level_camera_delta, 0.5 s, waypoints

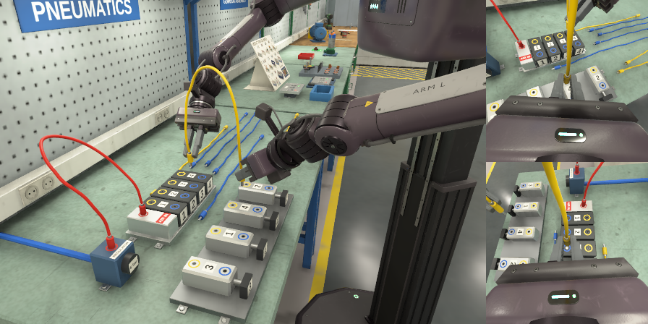R -135 367 818, -16 67 -72, -97 2 23, 12. L 2 354 677, -55 62 56, 71 -1 71, 12. Base. Camera 510, 0 43 90, 100 0 0

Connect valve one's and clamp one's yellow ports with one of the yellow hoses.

R440530463490528506488 L496543403501463505488 B500500500
